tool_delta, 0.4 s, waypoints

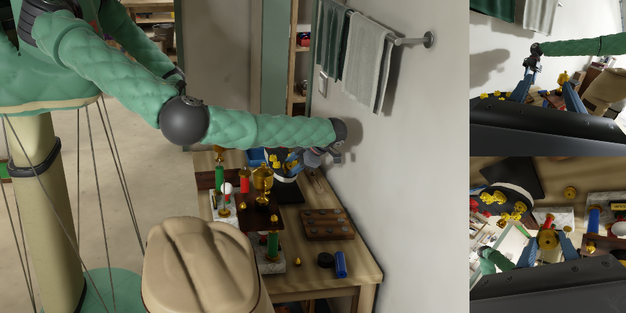R 178 753 1364, -52 76 38, 0 45 -89, 43. L -83 612 1463, 81 -5 -58, -58 0 -81, 60. Base. Camera 980, 0 46 89, 100 0 0

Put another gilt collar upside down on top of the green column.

R401482496531476460490 L505501508500505500500 B500500500
